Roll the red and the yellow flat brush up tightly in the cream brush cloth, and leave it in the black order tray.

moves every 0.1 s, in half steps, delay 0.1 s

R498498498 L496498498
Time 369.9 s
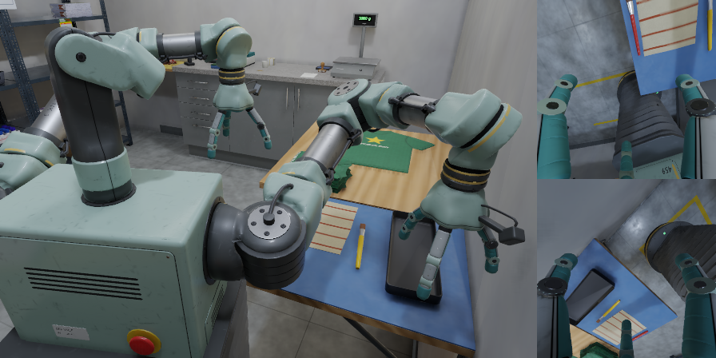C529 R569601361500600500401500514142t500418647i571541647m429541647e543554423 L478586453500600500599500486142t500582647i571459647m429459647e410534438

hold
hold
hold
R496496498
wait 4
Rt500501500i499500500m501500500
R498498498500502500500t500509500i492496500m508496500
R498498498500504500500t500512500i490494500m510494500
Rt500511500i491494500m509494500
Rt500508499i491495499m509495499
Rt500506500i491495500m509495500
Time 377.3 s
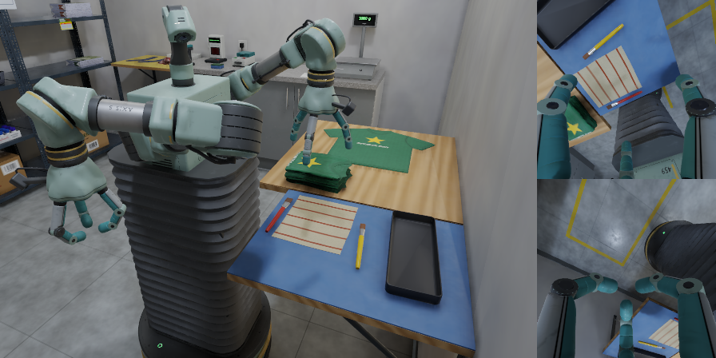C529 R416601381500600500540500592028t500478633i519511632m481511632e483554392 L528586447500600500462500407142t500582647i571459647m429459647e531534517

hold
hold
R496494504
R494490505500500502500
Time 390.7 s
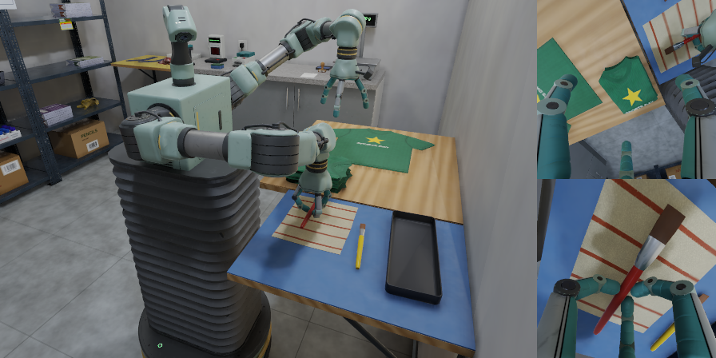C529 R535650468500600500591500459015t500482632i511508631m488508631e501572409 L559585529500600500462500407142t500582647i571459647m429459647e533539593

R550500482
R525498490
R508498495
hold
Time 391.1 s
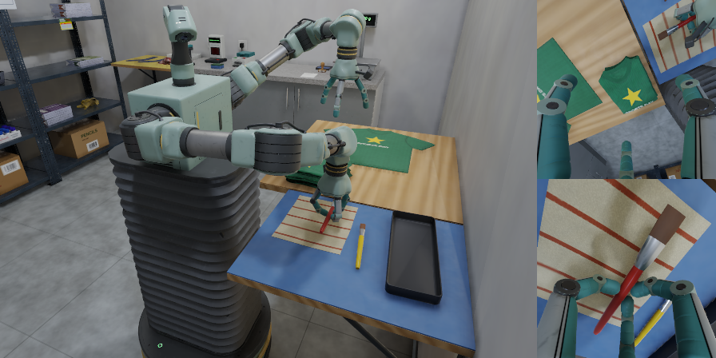C529 R546650464500600500591500459015t500482632i511508631m488508631e502573412 L559585529500600500462500407142t500582647i571459647m429459647e533539593

R498498498
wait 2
R498516500
R498532498
R498542498
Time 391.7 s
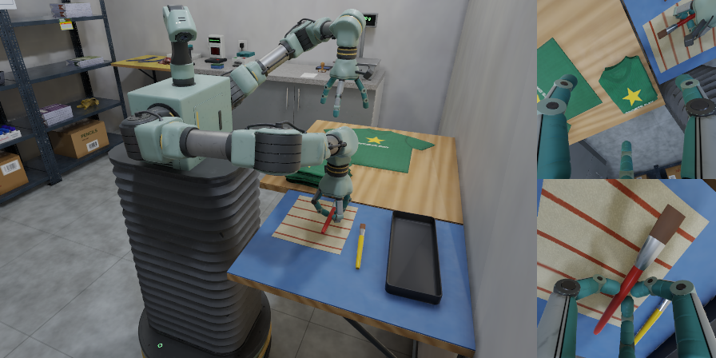C529 R547651464500600500591500459015t500482632i511508631m488508631e502573412 L559585529500600500462500407142t500582647i571459647m429459647e533539593

R498536498500500500500i499498499
R498522500t500502499i501499500m499499500
Rt500499500i504501501m496501501
Rt500498501i506502502m494502502
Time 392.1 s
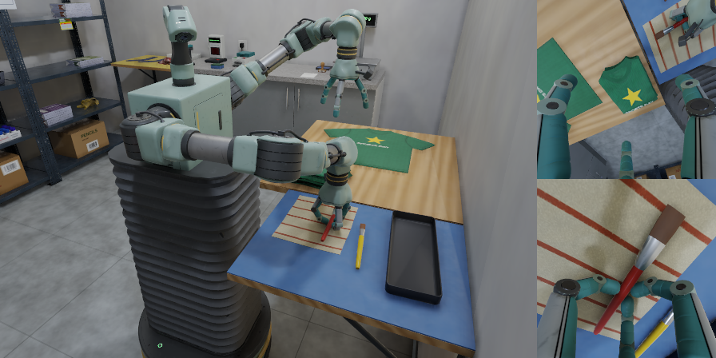C529 R547658464500600500591500459015t500482632i511508631m488508631e503577412 L559585529500600500462500407142t500582647i571459647m429459647e533539593

Rt500498500m494502501
Ri504501501
Rm499501500
hold
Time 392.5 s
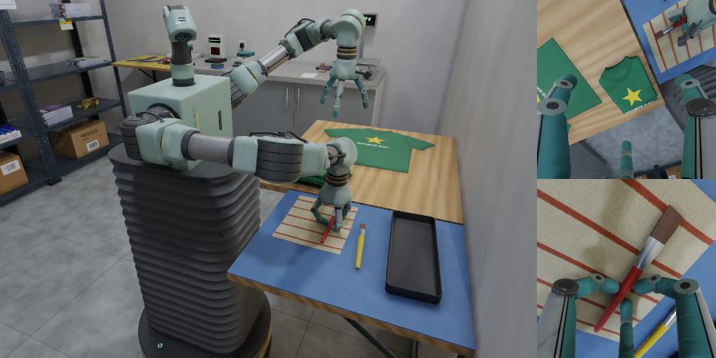C529 R547658464500600500591500459024t500480633i517510632m482510632e503578412 L559585529500600500462500407142t500582647i571459647m429459647e533539593

hold
R498478500
R498456498t500498500i501501500m499500500
R505428488
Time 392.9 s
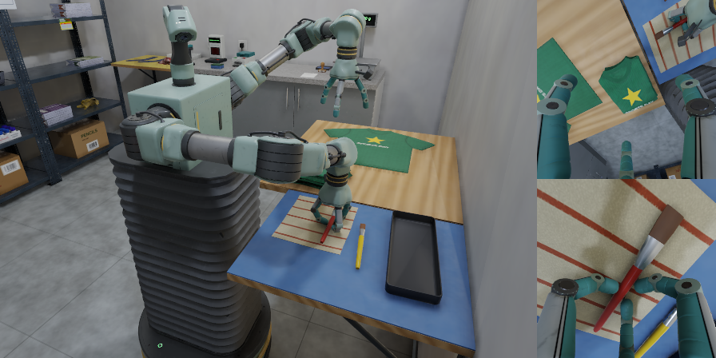C529 R547657464500600500591500459025t500480632i518510633m482511632e503577412 L559585529500600500462500407142t500582647i571459647m429459647e533539593

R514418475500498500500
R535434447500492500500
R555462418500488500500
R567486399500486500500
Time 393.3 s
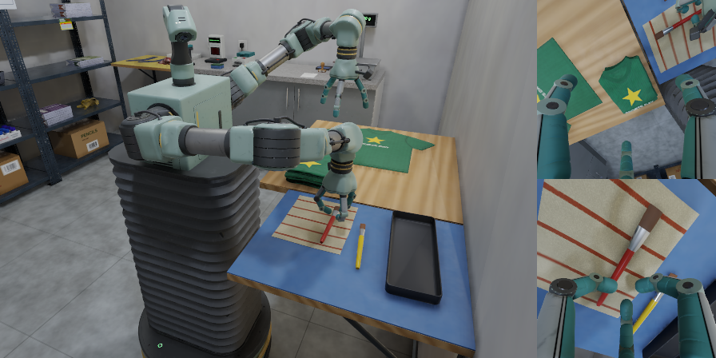C529 R549645460500600500592500460027t500478632i519511633m482511632e502569411 L559585529500600500462500407142t500582647i571459647m429459647e533539593

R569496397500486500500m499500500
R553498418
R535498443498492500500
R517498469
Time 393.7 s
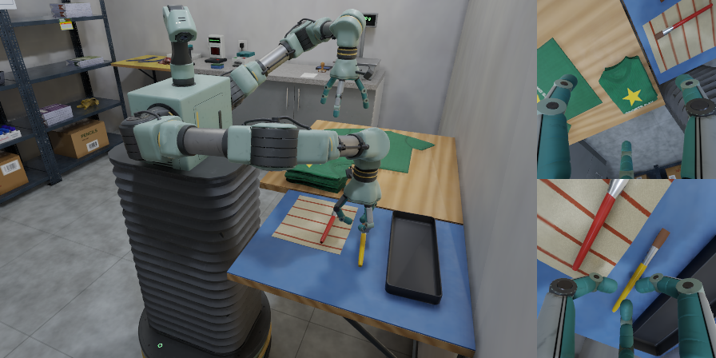C529 R560644445500600500594500467028t500478632i519511633m481511632e501569409 L559585529500600500462500407142t500582647i571459647m429459647e533539593

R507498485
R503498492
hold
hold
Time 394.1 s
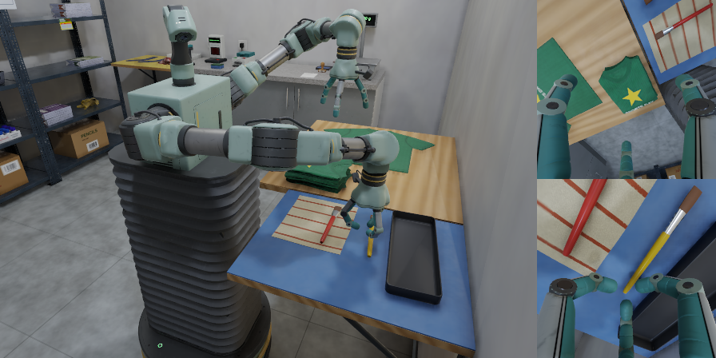C529 R564644440500600500595500470028t500478632i519511633m481511632e501570410 L559585529500600500462500407142t500582647i571459647m429459647e533539593

hold
R518506524
R540516546
R553532561
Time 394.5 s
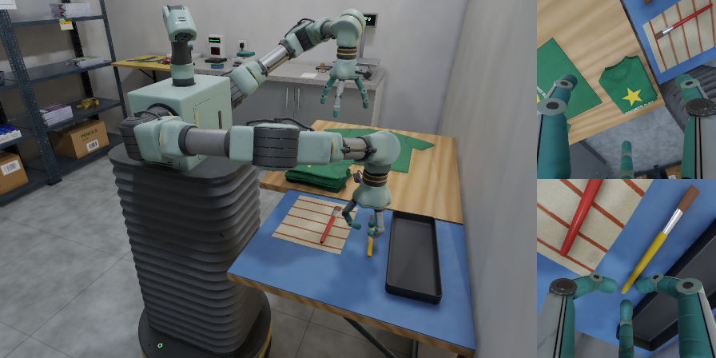C529 R566645441500600500595500469028t500478632i519511633m481511632e502570411 L559585529500600500462500407142t500582647i571459647m429459647e533539593

R549542556
R531552537
R513552517502500498500
R500546502
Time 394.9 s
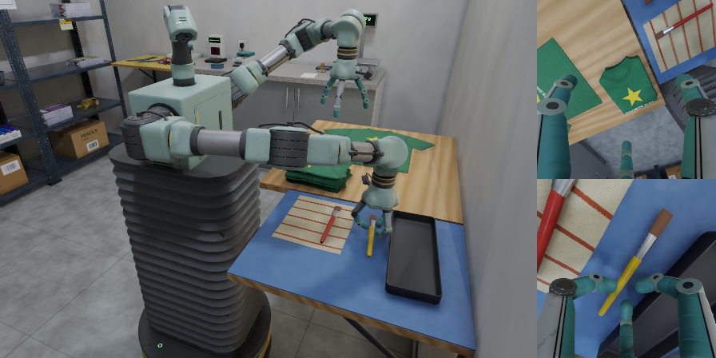C529 R574653450499600499595501470028t500478632i519511633m481511632e509577426 L559585529500600500462500407142t500582647i571459647m429459647e533539593

R496534498
R496520498
hold
hold
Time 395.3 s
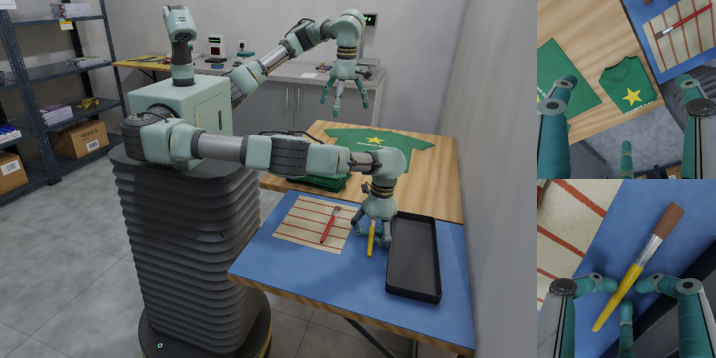C529 R574659450500600500595500469028t500478632i519511633m481511632e509583427 L559585529500600500462500407142t500582647i571459647m429459647e533539593

Rt500504500i497498500m503499500
Rt500505500i496498500m504498500
hold
Rt500504500i496498500m504498500
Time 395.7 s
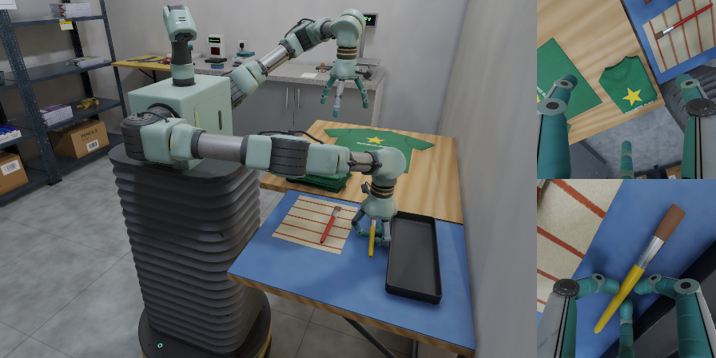C529 R574659450500600500595500469022t500481632i516509632m483509632e509583427 L559585529500600500462500407142t500582647i571459647m429459647e533539593

Rt500498500i501500500m504498500
hold
Rm504497500
Rt500502499i498498499m500499499
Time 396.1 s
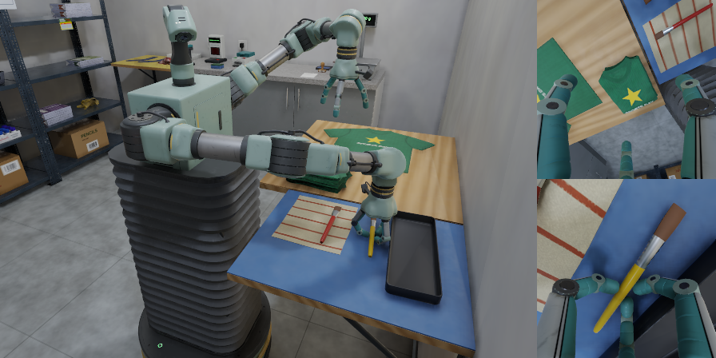C529 R574659450500600500595500469020t500480632i516509632m487508632e509583427 L559585529500600500462500407142t500582647i571459647m429459647e533539593

Rt500505499i495497498m501499499
hold
Rm501498499
Rm502497499
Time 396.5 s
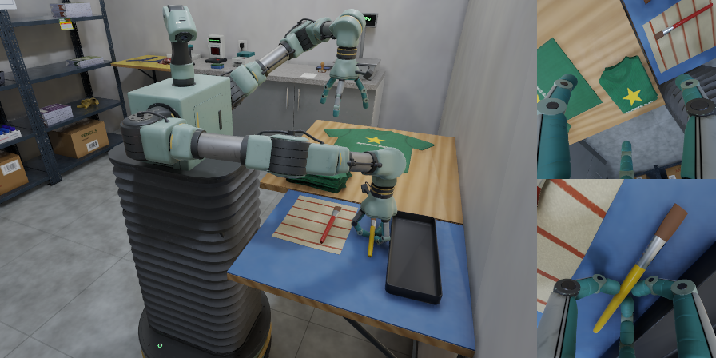C529 R574659450500600500595500469016t500482632i513508631m488508632e509583427 L559585529500600500462500407142t500582647i571459647m429459647e533539593

hold
Ri499497500
hold
hold
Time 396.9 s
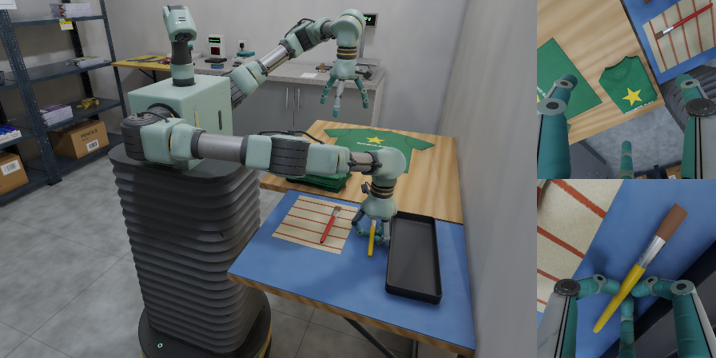C529 R574659450500600500595500469015t500482632i512508631m488508632e509583427 L559585529500600500462500407142t500582647i571459647m429459647e533539593

R496488500
R496476500
R492456501
R484444505
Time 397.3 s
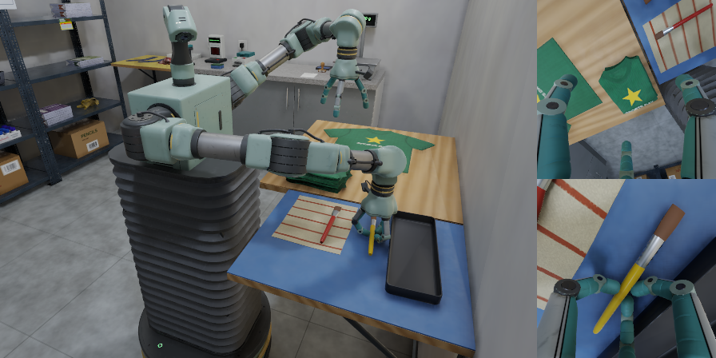C529 R574657450500600500595500470015t500482633i512508632m489508632e509582427 L559585529500600500462500407142t500582647i571459647m429459647e533539593

R458450517498504496500
R431466530497506492500t500504498i500497499m500497499e477466442
R404484542495510490500e472474433
R387494551495510488500
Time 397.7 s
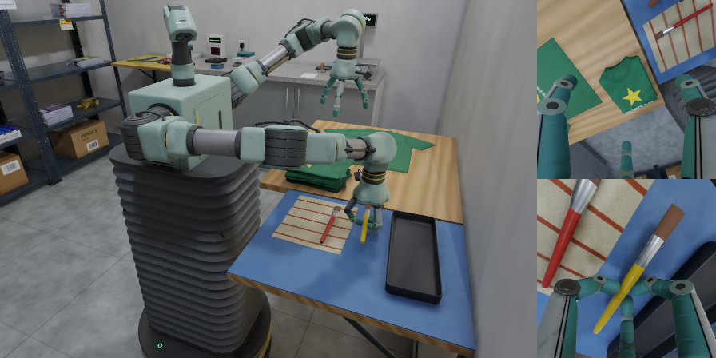C529 R567650454503600499594497467015t500482633i512508632m489507632e506575421 L559585529500600500462500407142t500582647i571459647m429459647e533539593

R379498556497512488500
R377502560497512488500
R395504549497510490500
R423502536
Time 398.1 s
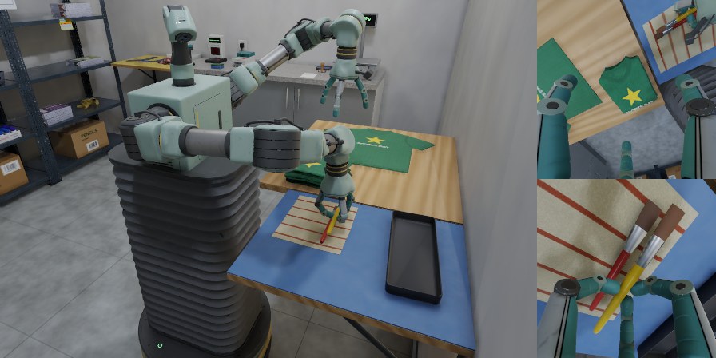C529 R547650463511599495591488461015t500482633i512508632m489507632e502571411 L559585529500600500462500407142t500582647i571459647m429459647e533539593

R454500518498504498500
R475500508
R488498503500502500500
Rt500504497m499497499
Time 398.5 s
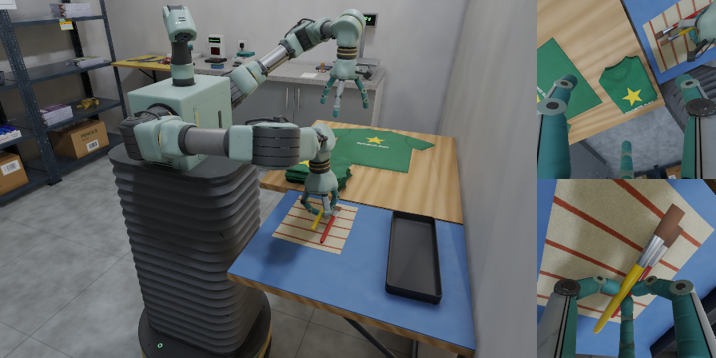C529 R540650467513599494590486459015t500482633i512508632m489507632e502570411 L559585529500600500462500407142t500582647i571459647m429459647e533539593

hold
hold
R498514500
R496530502500498500500
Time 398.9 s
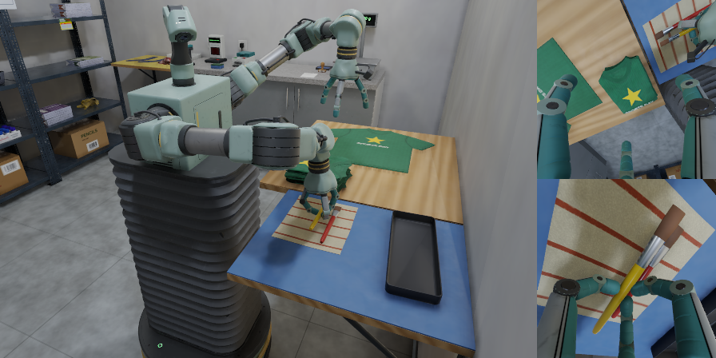C529 R539650467513599494590486459015t500482632i512508632m488507631e502570411 L559585529500600500462500407142t500582647i571459647m429459647e533539593

R496538502
R498532502t500503498m500498499
R498520500t500501499i500499500m500499500
Rt500499500i501500500m499500500
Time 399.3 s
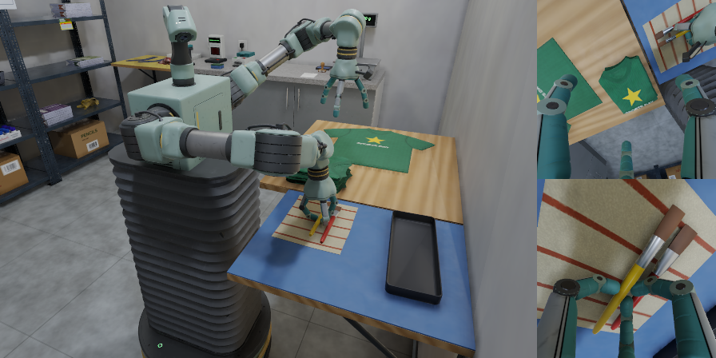C529 R539656467512599494591486460015t500481632i512508632m488507631e502573411 L559585529500600500462500407142t500582647i571459647m429459647e533539593

Rt500498500i502501500m498501500
Rt500497500i503502500m497502500
hold
Rt500501500i503502501m497502501
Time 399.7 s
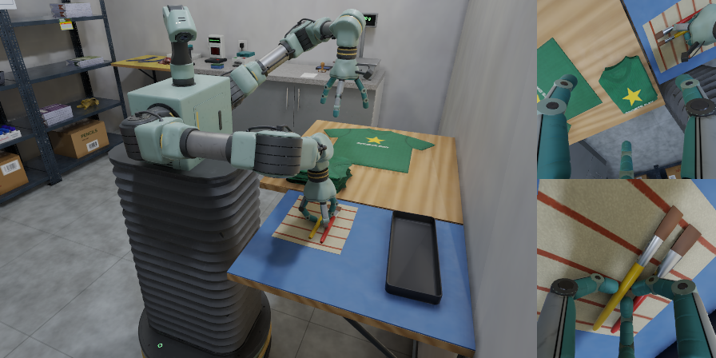C529 R539657467513599494590486460020t500479632i514509632m486508631e502574411 L559585529500600500462500407142t500582647i571459647m429459647e533539593

Rt500501500i503501501m497501501
hold
hold
R496476500
R496450500t500499500i502501500m498501500
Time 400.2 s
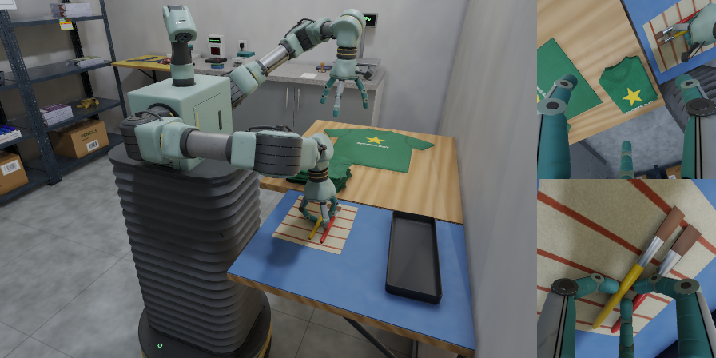C529 R539657467513599494590486460024t500479632i517510632m483510632e502574411 L559585529500600500462500407142t500582647i571459647m429459647e533539593

R498416500
R496396500e487440493
R498398500
R496416498
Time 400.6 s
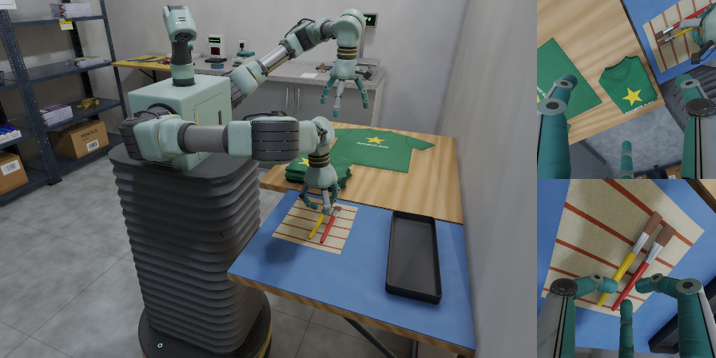C529 R539643467513599494590486460027t500478632i519511633m481511632e501566411 L559585529500600500462500407142t500582647i571459647m429459647e533539593

R498448498
hold
R498492500
hold
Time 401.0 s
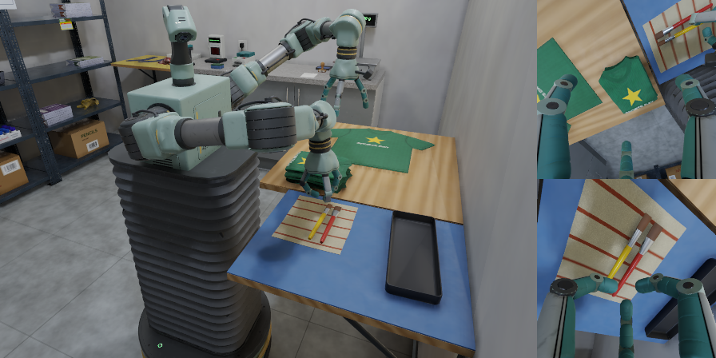C529 R539635467513599494590486460027t500478632i519511633m481511632e499560410 L559585529500600500462500407142t500582647i571459647m429459647e533539593

hold
Rt500497502i502501502m498502502
Rt500485511i513507511m487508511
Rt500467516i532518517m468519517
Rt500453512i545526512m455526512
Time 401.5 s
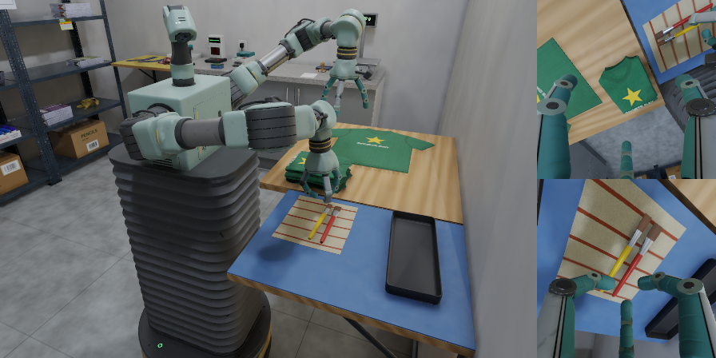C529 R539635467513599494590486460044t500470640i526515640m474515639e499560410 L559585529500600500462500407142t500582647i571459647m429459647e533539593

Rt500459504i540523503m460523503
Rt500474498i524514497
Rt500486497
Rt500493499
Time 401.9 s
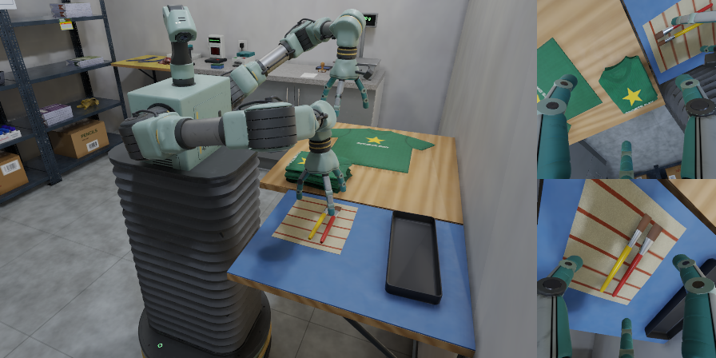C529 R539635467513599494590486460142t500423647i569540647m431540647e499560410 L559585529500600500462500407142t500582647i571459647m429459647e533539593

hold
hold
R499498494t500513500i493496500m507496500 L499504494500498500500t500492500i493504500m507504500
R499498490t500512500i490494500m510494500 L499512486500496500500t500488500i489506500m511506500
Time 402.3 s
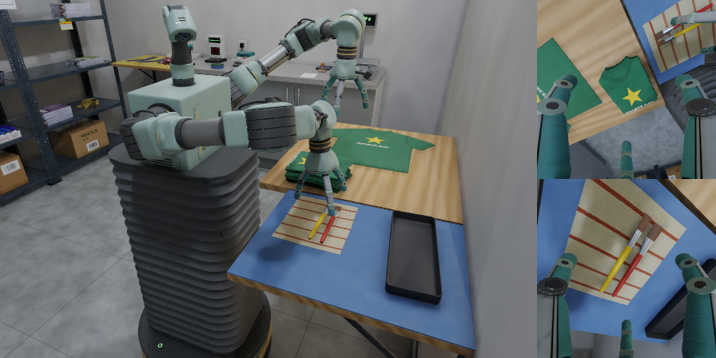C529 R539635467513599494591486460142t500418647i571541647m429541647e499560410 L559585529500600500462500407142t500582647i571459647m429459647e533539593

R502498482502500502500t500511500i490494500m510494500 L502522478500494500500t500489500i490506500m510506500
R502498478t500507499i491495499m509494499 L502528472500492500500t500491500i491505500m509505500
R504498472502500502500t500506500i491495500m510494500 L505534466500490500500t500494500i490506500m510506500
R503498470502500502500t500505500i490495500m510494500 L505540462500488500500t500495500i490506500m510506500
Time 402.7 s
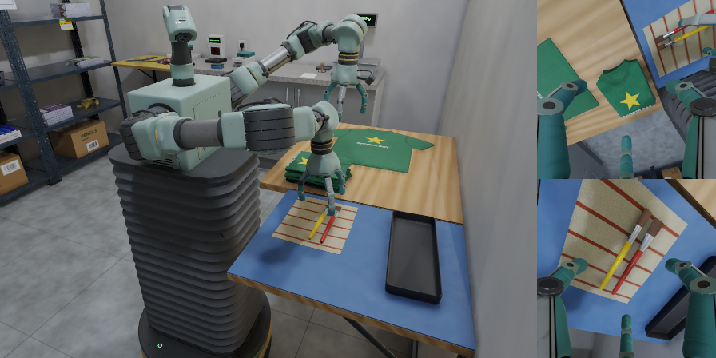C529 R540635464512599495591487460117t500433647i557533647m442533647e498560409 L560589525500600500466500406118t500567647i558466647m442466647e535540591

R505498470502500502500t500505500i490494500m511494500 L505542460500486498500t500495500i491505500m509505500
R505498468502500504500t500507500i490494500m510494500 L505544460500486498500t500493500i490506500m510506500
R505498468t500508500i490494500m510494500 L507542460500486500500t500492500i490506500m510506500
R503496468502500504500t500508500i490494500m510494500 L507542460500488500500t500492500i490506500m510506500
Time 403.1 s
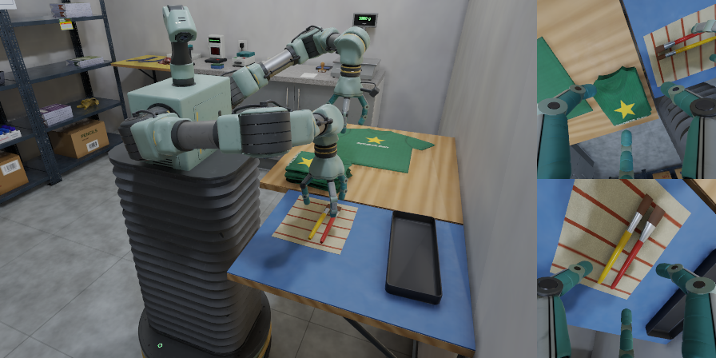C529 R541635459510599496591489460094t500440647i546526647m455526647e497560406 L561597519500600500474500404095t500560647i546473647m454473647e539544586

R503496470t500508500i490494500m510494500 L507542460498488500500t500492500i490506500m510506500
R505496468502500502500t500508500i490494500m510494500 L505544460498488498500t500492500i490506500m510506500
R505498468502500502500t500508500i489494500m511494500 L505544460500486500500t500492500i489506500m511506500
R505498470502500504500t500511500i489494500m511494500 L505542460500486500500t500489500i489506500m511506500
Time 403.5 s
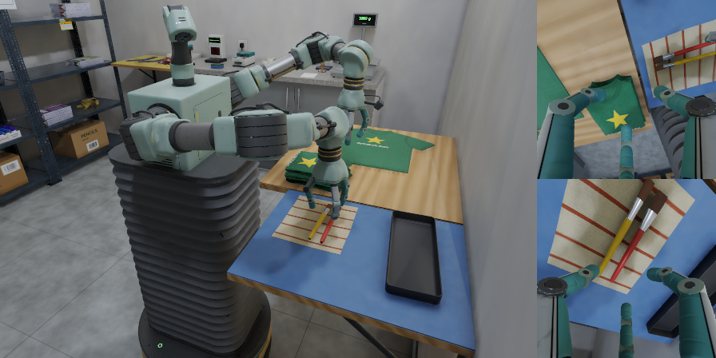C529 R542635454508600497591491460069t500450647i534520647m466519647e495560403 L563605512500600500481500402070t500550647i534480647m466480647e543548580

R505498470t500512500i489494500m511494500 L507542460500486500500t500488500i489506500m511506500
R505498468502500504500t500512500i495497500m505497500 L507542460500488500500t500488500i495503500m505503500
R505498468t500513500i495497500m505497500 L505544460500488500500t500487500i495503500m505503500
R503498468502500502500t500513500 L505542460500488498500t500487500
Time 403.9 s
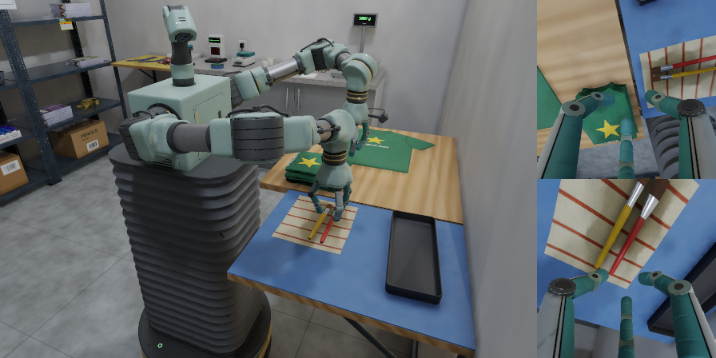C529 R543635449506600498591494460044t500464647i524514647m477513647e493561400 L565613505500600500489500401045t500536647i524486647m476486647e546552574

R503498470502500502500t500503499i494496498m506497498 L505542460498486498500t500497499i494503498m506503498
R505496470502500504500t500508496i486492494m513492494 L507542460498486498500t500492496i486508494m514508494
R505496470t500503499i497498499m503498499 L507544460500486500500t500496499i497502499m503502499
R505496470t500509498i495497498m505497498 L507544460500486500500t500491498i494504497m506504497
